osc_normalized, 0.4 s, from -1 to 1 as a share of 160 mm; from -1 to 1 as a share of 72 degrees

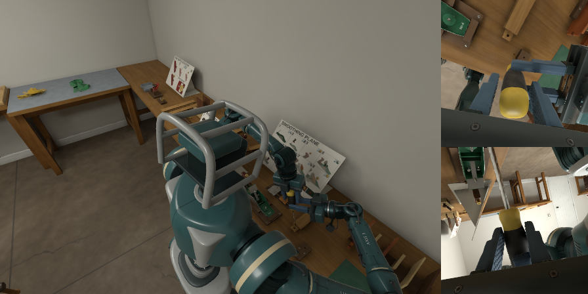R 376 -72 1083, -40 83 -38, -90 -43 2, 30. L 370 -59 1109, 14 -29 -95, 29 -90 32, 44. Base. Camera -167 -328 1826, 43 63 -65, 83 -56 0

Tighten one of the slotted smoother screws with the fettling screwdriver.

[0.000, 0.000, 0.000, 0.000, 0.000, 0.000, 1.00, 0.001, 0.002, -0.001, 0.001, 0.000, -0.005, 0.98, 0.000, 0.000, 0.000]
